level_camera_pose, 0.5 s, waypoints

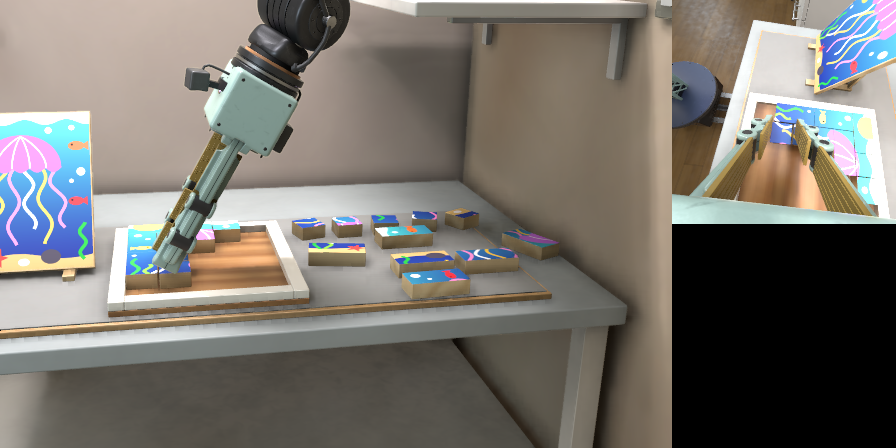R -202 354 990, -49 87 -11, -21 0 98, 44. Base. Camera 1164, 1 31 95, 100 -2 0
R450589498451587489479500598044 B500500500

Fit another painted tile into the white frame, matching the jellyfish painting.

R457581505461592491478500598051
